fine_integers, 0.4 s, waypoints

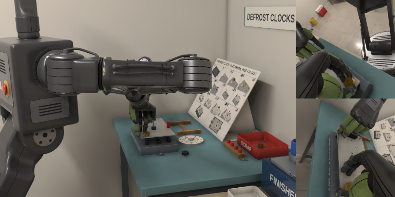R 381 -21 80, 1 0 -100, 77 64 1, 35, tips 15 22 124, 23 72 125, 6 72 125, -10 40 66, -21 39 59. L 462 127 78, 0 -1 -100, 75 66 0, 15, tips 21 -29 124, 24 -61 125, 6 -57 124, -10 -43 56, -22 -42 51. Base. Camera -305 -1091 514, 54 80 -24, 82 -57 -3
38147,-2063,7991,13269,28420,80,3500,1495,2173,12430,2342,7183,12549,599,7164,12509,-969,4019,6586,-2149,3940,5912,46163,12739,7776,12985,28533,-46,1472,2093,-2937,12376,2396,-6070,12469,602,-5747,12445,-1044,-4264,5577,-2199,-4189,5052,0,0,0

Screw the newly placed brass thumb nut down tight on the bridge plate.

38141,-2056,8009,13263,28414,90,3491,1511,2147,12398,2339,7190,12547,571,7100,12505,-974,4017,6511,-2074,3945,5933,46124,12974,7699,14335,27923,-80,13,1189,-5847,11173,2159,-4571,11963,524,-4542,11843,-1067,-4287,5561,-2125,-4107,5119,-1,18,5
